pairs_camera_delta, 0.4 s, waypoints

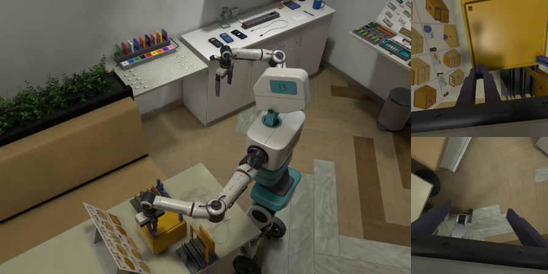R 111 -300 2381, -2 69 72, 55 -60 59, 128. L -258 457 1902, -2 69 72, 81 -41 41, 15. Base. Camera 1906, 2 -69 -72

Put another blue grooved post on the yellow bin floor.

L: position x=+0 y=+11 z=+11 rotation rx=+0.1 ry=+0.2 rz=+0.1 grip=-15
